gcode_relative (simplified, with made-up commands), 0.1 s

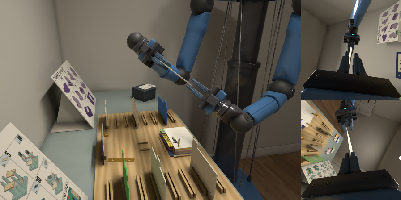R 486 -212 340, 42 85 -30, -39 47 79, 6. L 450 -120 272, 5 -85 52, 38 -46 -80, 16. Base. Camera 1171 103 489, -82 -45 -36, -49 87 1

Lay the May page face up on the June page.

T1 G91 G1 X0.0 Y0.0 Z0.0 A0.0 B0.0 C0.0 S0.0
T2 G91 G1 X0.6 Y-8.9 Z5.8
